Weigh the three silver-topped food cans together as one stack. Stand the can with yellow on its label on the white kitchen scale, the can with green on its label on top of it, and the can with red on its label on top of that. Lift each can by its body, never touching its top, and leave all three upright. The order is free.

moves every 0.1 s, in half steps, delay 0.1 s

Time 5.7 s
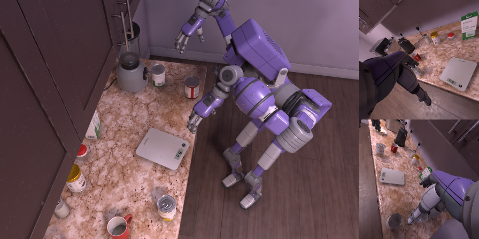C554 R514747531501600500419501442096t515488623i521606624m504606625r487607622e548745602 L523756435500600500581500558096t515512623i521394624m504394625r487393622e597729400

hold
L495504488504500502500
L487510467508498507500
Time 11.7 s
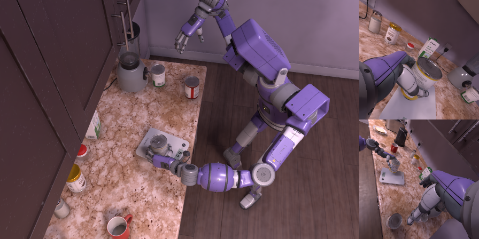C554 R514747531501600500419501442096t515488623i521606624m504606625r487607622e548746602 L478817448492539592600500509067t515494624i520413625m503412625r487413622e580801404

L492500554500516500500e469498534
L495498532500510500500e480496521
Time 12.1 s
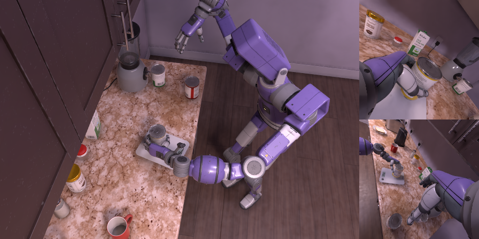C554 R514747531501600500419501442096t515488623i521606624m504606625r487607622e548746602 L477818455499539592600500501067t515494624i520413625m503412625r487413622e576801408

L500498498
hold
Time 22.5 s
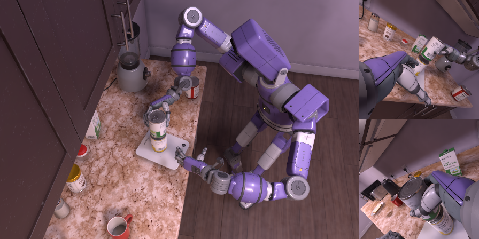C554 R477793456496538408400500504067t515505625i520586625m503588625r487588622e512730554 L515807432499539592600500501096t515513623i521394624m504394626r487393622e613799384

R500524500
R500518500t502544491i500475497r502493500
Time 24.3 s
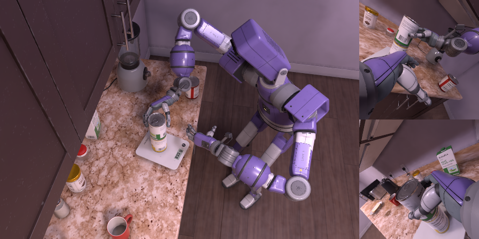C554 R477795462497538408400500503088t515494625i521597626m504598626r488598622e514732564 L528813471503539592600500497096t515513623i521394624m504394626r487393622e612799385

R493468586502502500500r500507500e562482579 L495518612500504500500
R477466586504504502500 L487516615500504500500
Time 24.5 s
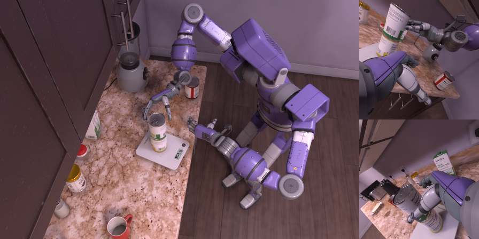C554 R477792470497538407400500503096t515489623i522605624m504606626r488603622e520731572 L529814483505539592600500495096t515513623i521394624m504394626r487393622e604801388

R452470578506508504500 L475518610500502500500
R428474569508514505500 L463518607500502500500
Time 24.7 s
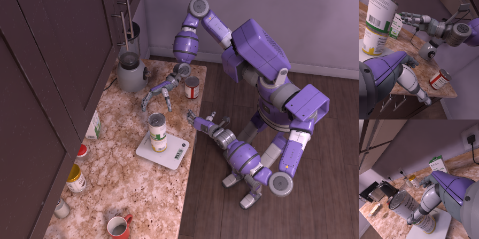C554 R472788481494540408400498506096t515488623i522605624m504606625r488607622e526730578 L526817498506539592600500493096t515513623i521394624m504394626r487393622e596808395

R411476557512516505500 L456518601500502500500
R404478551511516507500 L452516595500502500500
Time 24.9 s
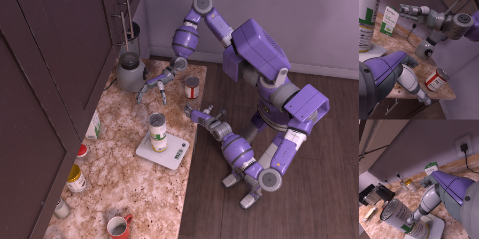C554 R463785487488543410401496511096t515488623i522605624m504606625r488607622e528728579 L522818509508539592600500492096t515513623i521394624m504394626r487393622e589813404

R408480545511516507500 L460514575500502500500e447514566
R412482543511516507500 L469512556
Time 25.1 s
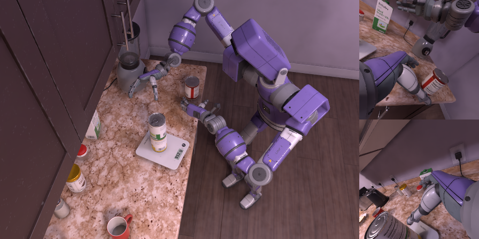C554 R455784491484545412401494515096t515488623i522605624m504606625r488607622e528727577 L518819515508539592600500491096t515513623i521394624m504394626r487393622e583815412

R431484531508514505500 L482506527
R454490520506510504500 L493502508500500500500
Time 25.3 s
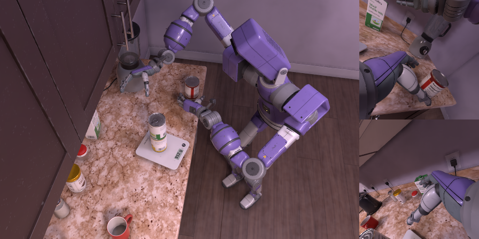C554 R446782495478548415402491520096t515488623i522605624m504606625r488607622e527726575 L516821521509539592600500491096t515513623i521394624m504394626r487393622e580815415

R477494510
hold
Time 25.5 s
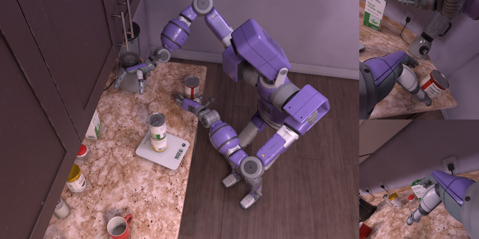C554 R442781497475549417403490523096t515488623i522605624m504606625r488607622e526725574 L515821521509539592600500490096t515513623i521394624m504394626r487393622e580815415

hold
R500500500
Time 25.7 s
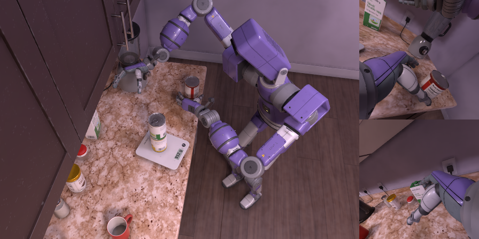C554 R441781497475549417403489523096t515488623i522605624m504606625r488607622e526725574 L515821521509539592600500491096t515513623i521394624m504394626r487393622e580815415

hold
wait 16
L502510522t500498501i500506501m500502500r500503500
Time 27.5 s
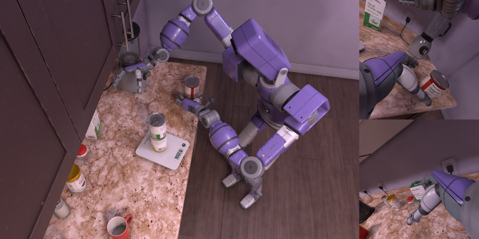C554 R441781497475549417403489523096t515488623i522605624m504606625r488607622e526725574 L515821521509539592600500491096t515513623i521394624m504394626r487393622e580815415

L504520546t500495501i500509501m500505499r500505500
L508530571i500508501m500505500
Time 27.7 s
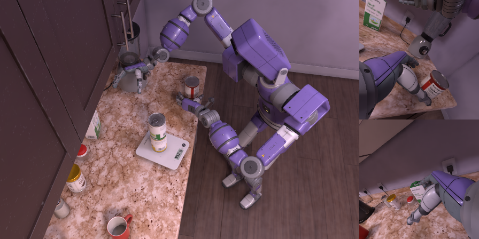C554 R441781497475549417403489523096t515488623i522605624m504606625r488607622e526725574 L516822525509539592600500490096t515511623i521400625m504396625r487396622e580818419

L507536583t500493501i500506500m500505500r500504500
L508532577i500505500m500506500r500504500e491528563
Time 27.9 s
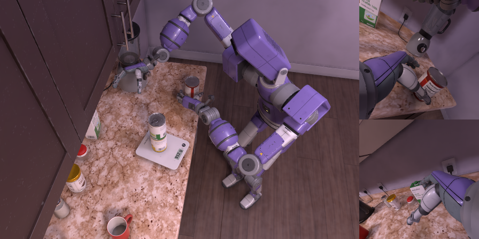C554 R441781497475549417403489523096t515488623i522605624m504606625r488607622e526725574 L516825531509539592600500490092t515508624i521404625m504399625r487398622e579822427

L506524557i500505500r500504500e487510541
L504512530i500505500m500505500r500504500e490500519
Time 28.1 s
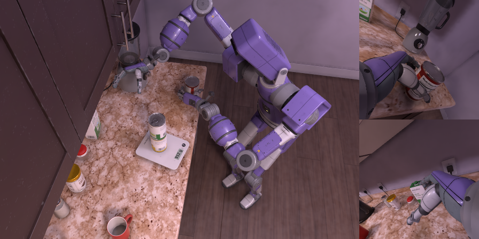C554 R441781497475549417403489523096t515488623i522605624m504606625r488607622e526725574 L517829540509539592600500490083t515504625i521408625m504403625r487401622e578823431

Li500505500m500505500r500504500e497500508
Lt500499499i500505500m500505500r500504500
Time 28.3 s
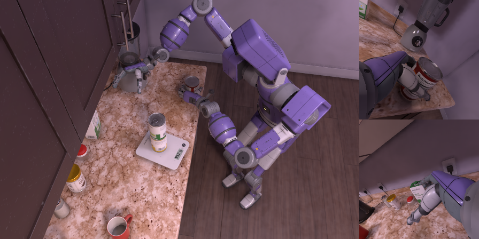C554 R441781497475549417403489523096t515488623i522605624m504606625r488607622e526725574 L517829542509539592600500490080t515503625i521411625m504406625r487404622e577823432

Lt500497500i500501500m500505500r500504500
Lt500495500m500505500r500504500
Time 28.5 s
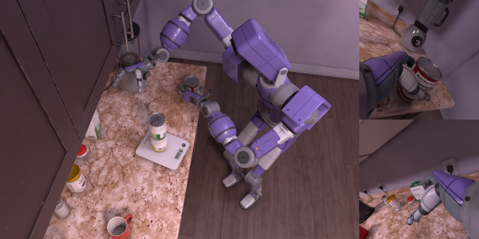C554 R441781497475549417403489523096t515488623i522605624m504606625r488607622e526725574 L517829541509539592600500491076t515502625i521412625m504409625r487406622e577823432

Lt500496500m500505500r500505500
Lt500496500m500505500r500505500
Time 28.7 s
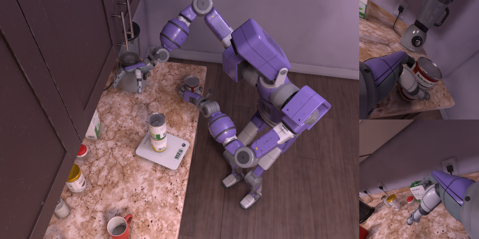C554 R441781497475549417403489523096t515488623i522605624m504606625r488607622e526725574 L517829541509539592600500491073t515499625i521411625m504411625r487408622e577823432

Lt500496500m500499500r500505500
Lt500492500i500505500m500502500r500506500
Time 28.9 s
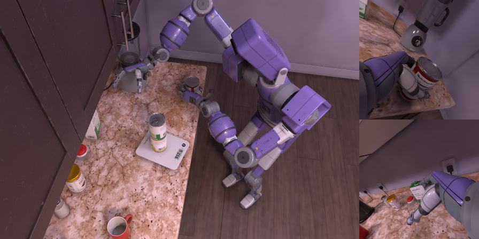C554 R441781497475549417403489523096t515488623i522605624m504606625r488607622e526725574 L517829541509539592600500491072t515499624i521411625m504412625r488411622e577823432

Lt501476499i500514499m500507499
Lt502460495i500522498m500513498r500505500
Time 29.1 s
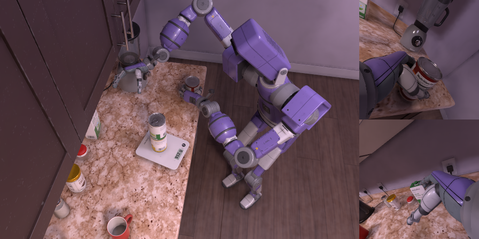C554 R441781497475549417403489523096t515488623i522605624m504606625r488607622e526725574 L517829541509539592600500491070t515498624i521413625m504412625r487413622e577823432

L498496500t502456493i499523498m500513498r500506500
L498480500t502455491i499524497m500514498
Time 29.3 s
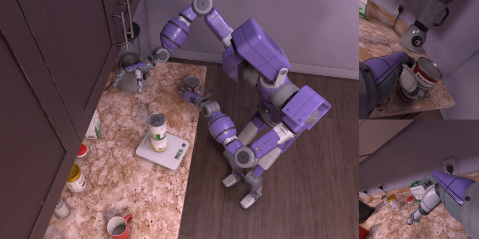C554 R441781497475549417403489523096t515488623i522605624m504606625r488607622e526725574 L517829541509539592600500491067t515496625i521414625m504413625r487413622e577823432

L500458498e481476490
L500426500m501515498e465452483
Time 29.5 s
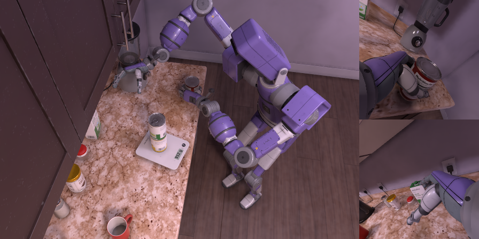C554 R441781497475549417403489523096t515488623i522605624m504606625r488607622e526725574 L517824541509539592600500491067t514496624i521414625m503413625r487413622e576822431

L500404496i500525497e454426476
L501388488500498500500e449402466
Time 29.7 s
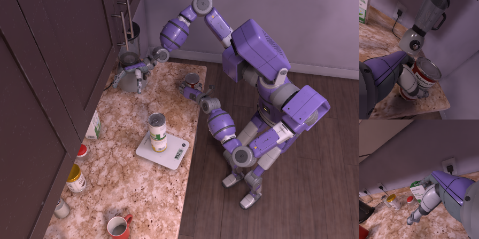C554 R441781497475549417403489523096t515488623i522605624m504606625r488607622e526725574 L517816541509539592600500491067t514496624i521414625m504413625r487413622e571814429

L500388476500496500500e455386456
L499388460500492500500e468380447
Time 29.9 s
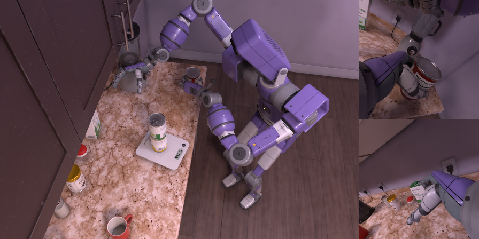C554 R441781497475549417403490523096t515488623i522605624m504606625r488607622e526725574 L517805539507539592600500492067t514496624i521414625m504413625r487413622e566803425

L498394444500488500500e488398445
L500410430500484500500e508430444
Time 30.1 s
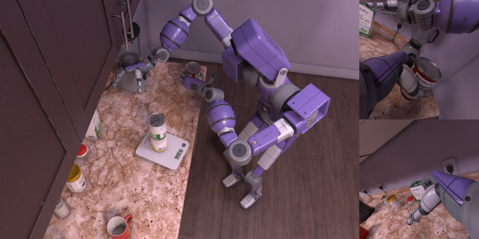C554 R441781497475549417403490523096t515488623i522605624m504606625r488607622e526725574 L517792532502539592600499498067t514496624i521414625m504413625r487413622e565792419

L498414422500484500500e521444443
L497418415500482500500e529446442
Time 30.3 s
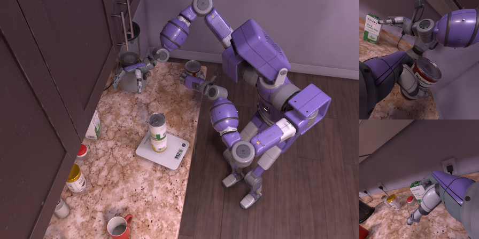C554 R441781497475549417403490523096t515488623i522605624m504606625r488607622e526725574 L517785525498539592600499503067t514496624i521414625m504413625r487413622e567786413

L495420413500482500500t504456492e533446442
L489426411500482500500e536450445
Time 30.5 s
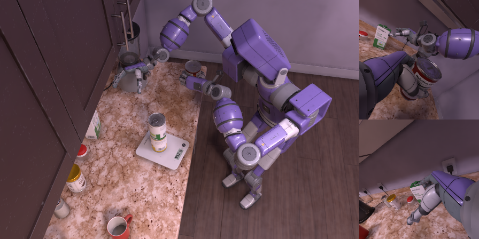C554 R441781497475549417403490523096t515488623i522605624m504606625r488607622e526725574 L516775514490539592599499511067t514496624i521414625m504413625r487413622e570781407

L481430406500480500500e538462451
L473438406500480502500
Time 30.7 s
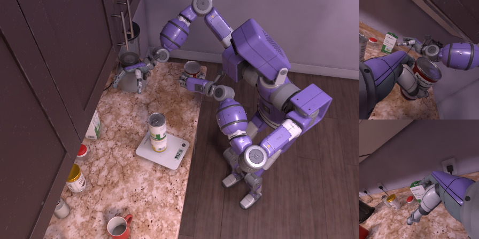C554 R441781497475549417403489523096t515488623i522605624m504606625r488607622e526725574 L513768504483539590598500518067t515496624i521414625m504413625r487413622e574777402

L465448405500480500500
L455460404500480500500
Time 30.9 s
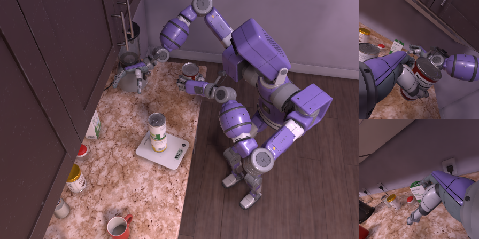C554 R441781497475549417403489523096t515488623i522605624m504606625r488607622e526725574 L511764497479539589597500523067t515496624i521414625m504413625r487413622e578774398

L445470403500480500500
L437484409500480500500e524490480
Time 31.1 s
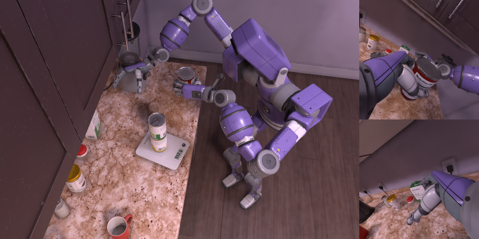C554 R441781497475549417403489523096t515488623i522605624m504606625r488607622e526725574 L503760484471539587595500532067t515496624i521414625m504413625r487413622e581772395

L431494412500480500500e515492487
L425502412500480500500e509498493
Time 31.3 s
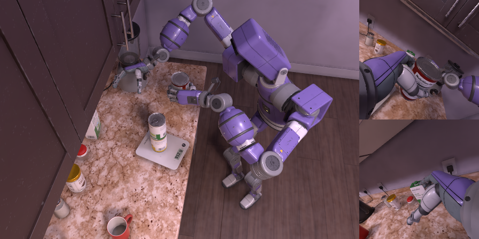C554 R441781497475549417403489523096t515488623i522605624m504606625r488607622e526725574 L495760475465539585592500539067t515496624i521414625m504413625r487413622e583771394

L423506414500482500500e502504498
L428506422500484502500e496502504
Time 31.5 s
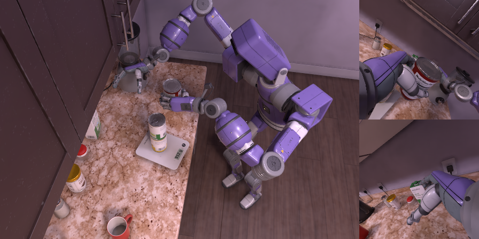C554 R441781497475549417403490523096t515488623i522605624m504606625r488607622e526725574 L489761468461539583590500543067t515496624i521414625m504413625r487413622e583772393

L435508431500486500500e494502506
L450506446500488500500e494500506
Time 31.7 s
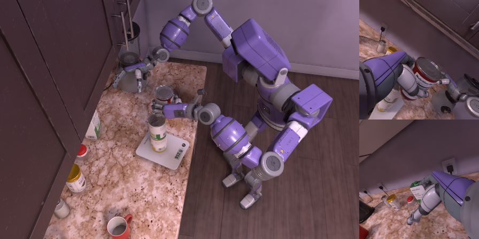C554 R441781497475549417403489523096t515488623i522605624m504606625r488607622e526725574 L482762461457539581588500547067t515496624i521414625m504413625r487413622e583772394

L465502463500490500500
L481500480
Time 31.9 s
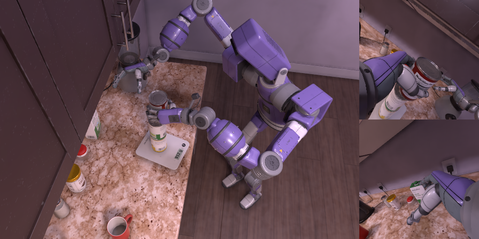C554 R441781497475549417403489523096t515488623i522605624m504606625r488607622e526725574 L477762456454539579586500551067t515496624i521414625m504413625r487413622e582772395

hold
hold
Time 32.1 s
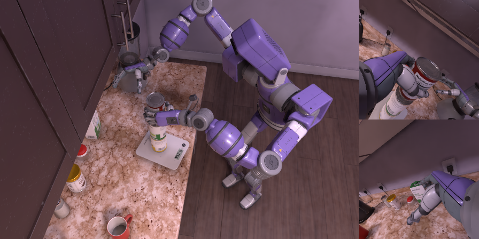C554 R441781497475549417403489523096t515488623i522605624m504606625r488607622e526725574 L477762455453539579586500551067t515496624i521414625m504413625r487413622e582772395

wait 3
Lt505456492r502506499
hold
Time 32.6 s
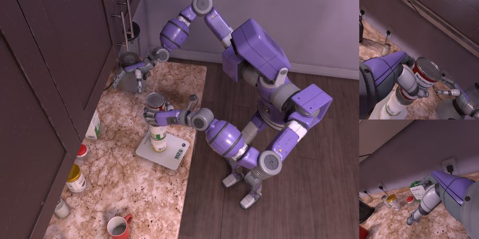C554 R441781497475549417403490523096t515488623i522605624m504606625r488607622e526725574 L477762456453539579586500551067t515496624i521414625m504413625r487413622e582772395

hold
hold
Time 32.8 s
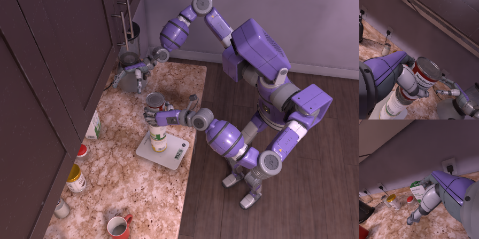C554 R441781497475549417403490523096t515488623i522605624m504606625r488607622e526725574 L477762456453539579586500551067t516496625i521414625m504413625r488413621e582772395

Li499525497r500507500
hold
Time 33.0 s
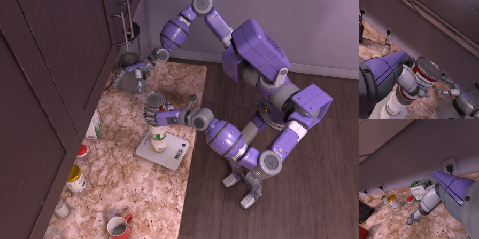C554 R441781497475549417403490523096t515488623i522605624m504606625r488607622e526725574 L477762456453539579586500551067t516496625i521414625m504413625r488413621e582772395

hold
hold
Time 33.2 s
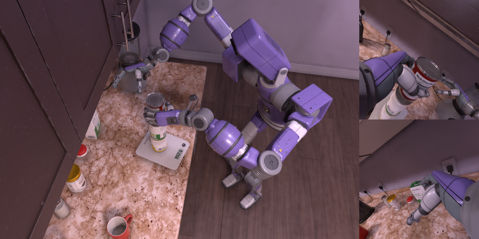C554 R441781497475549417403490523096t515488623i522605624m504606625r488607622e526725574 L477762456453539579586500551067t516496625i520414625m504413625r487414622e582772395

hold
Lt502456492
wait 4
Lt501456492
hold
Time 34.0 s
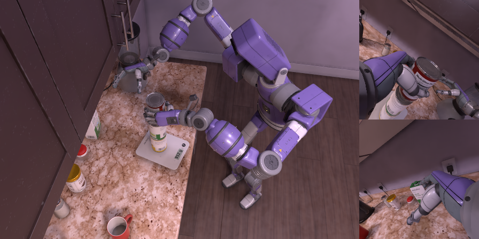C554 R441781497475549417403490523096t515488623i522605624m504606625r488607622e526725574 L477762456453539579586500551067t516496625i520415625m504413625r487414622e582772395

hold
hold
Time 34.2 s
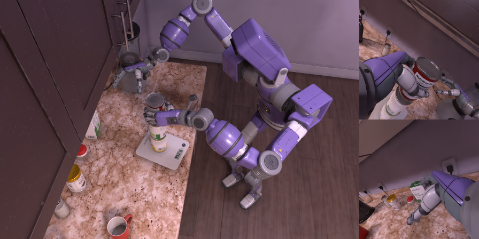C554 R441781497475549417403490523096t515488623i522605624m504606625r488607622e526725574 L477762456453539579586500551067t515496624i520415625m504413625r487414622e582772395

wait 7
L500500500
L500510500498500500500
L500520500496500498500
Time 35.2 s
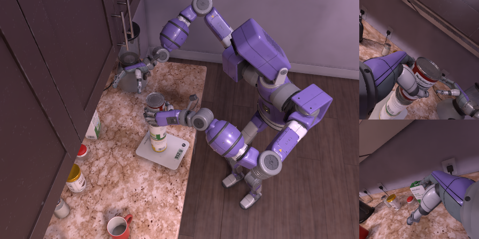C554 R441781497475549417403489523096t515488623i522605624m504606625r488607622e526725574 L477763456453539579586500551067t515496624i520415625m504413625r487414622e582772395

L502528498494500498500
L502528498494500498500
